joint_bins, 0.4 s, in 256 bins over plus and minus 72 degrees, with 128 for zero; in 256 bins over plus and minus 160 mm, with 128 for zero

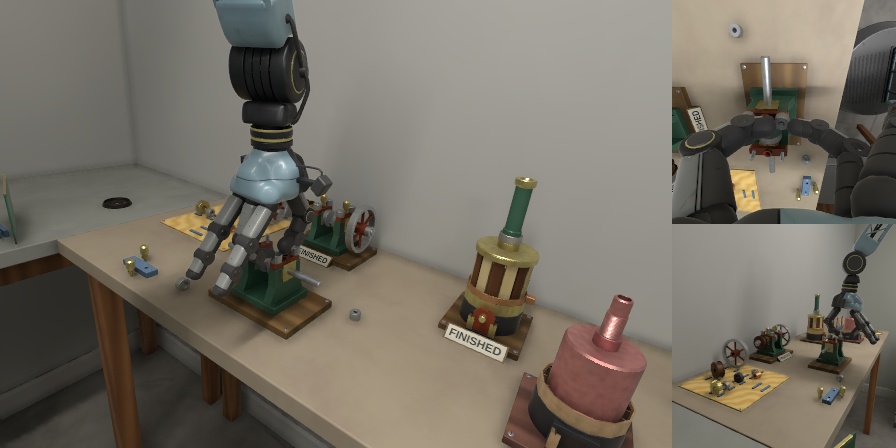R joints 44 28 28 128 -30 26 -158, 546 -173 977, 6 -2 -100, -97 24 -7, 12, tips 0 -22 158, 30 124 157, 0 14 161, -30 125 157. Torso joints 568. Base. Camera 68 -464 1253, 87 35 -36, 40 -91 9

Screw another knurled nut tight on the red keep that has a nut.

118 127 117 125 141 131 163 0 128 133 126 128 120 134 128 126 126 128 121 134 128 128 128 128
